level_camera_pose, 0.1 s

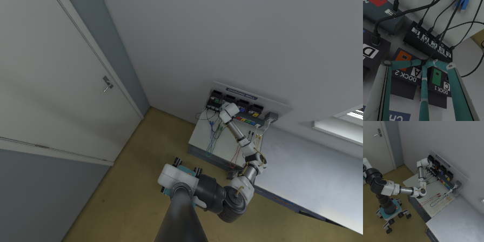R 385 968 606, 11 78 61, -96 -9 28, 4, tips 0 -13 195, 3 6 199, -3 5 200. Base. Camera 1942, 0 91 42, 100 0 0
R596742402511578561404491528004t500500500i500500500m500500500 B500500500

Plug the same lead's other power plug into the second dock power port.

R597742401511578561405492529000t500490500i503498500m497498499
